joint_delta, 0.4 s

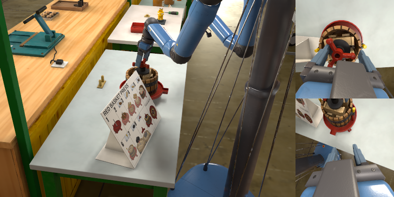R joints 19 -7 122 34 -105 -67, 420 -206 1039, 27 47 -84, 87 -50 0, 51. L joints -27 22 81 -10 -95 39, 556 20 983, 19 11 -98, 25 -97 -6, 94. Torso joints 828. Base. Camera -481 1304 1761, 52 -67 -53, -78 -62 3

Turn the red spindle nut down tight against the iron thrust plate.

R501499502501499499500 L475601345495548710500 B500500500
